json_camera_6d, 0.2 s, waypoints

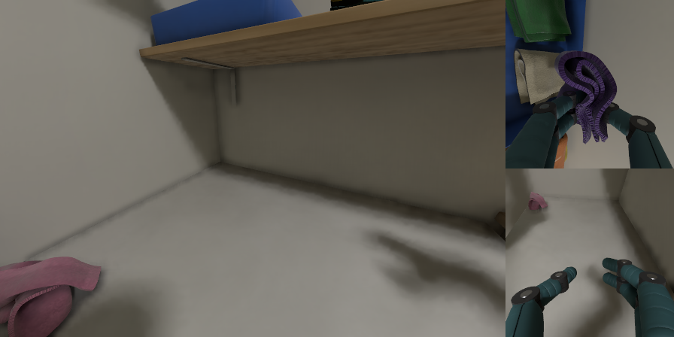R 353 36 145, -65 33 69, 53 -45 72, 35, tips 0 -26 146, 12 25 146, -12 26 147. L -1 -485 349, 37 14 92, 21 -98 6, 4, tips 0 14 145, 12 -8 148, -12 -7 147. Base. Head 26 24. Camera 1074, 0 -91 -41
{"right": {"position": [0.353, 0.036, 0.145], "rotation": [-0.548, -0.828, -0.120, 0.528, -0.453, 0.718], "gripper": 0.035, "thumb": [0.000, -0.026, 0.146], "index": [0.012, 0.025, 0.146], "middle": [-0.012, 0.026, 0.147]}, "left": {"position": [-0.001, -0.485, 0.349], "rotation": [-0.905, -0.171, 0.389, 0.210, -0.976, 0.059], "gripper": 0.004, "thumb": [0.000, 0.014, 0.145], "index": [0.012, -0.008, 0.148], "middle": [-0.012, -0.007, 0.147]}, "base": [0.000, 0.000, 0.000], "head": [0.450, 0.421]}

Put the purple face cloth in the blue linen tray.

{"right": {"position": [0.353, 0.036, 0.145], "rotation": [-0.547, -0.828, -0.120, 0.528, -0.453, 0.718], "gripper": 0.036, "thumb": [0.000, -0.027, 0.146], "index": [0.012, 0.025, 0.146], "middle": [-0.012, 0.026, 0.147]}, "left": {"position": [0.004, -0.486, 0.368], "rotation": [-0.905, -0.172, 0.389, 0.213, -0.975, 0.063], "gripper": 0.000, "thumb": [0.000, 0.001, 0.141], "index": [0.012, 0.004, 0.143], "middle": [-0.012, 0.004, 0.143]}, "base": [0.000, 0.000, 0.000], "head": [0.450, 0.421]}
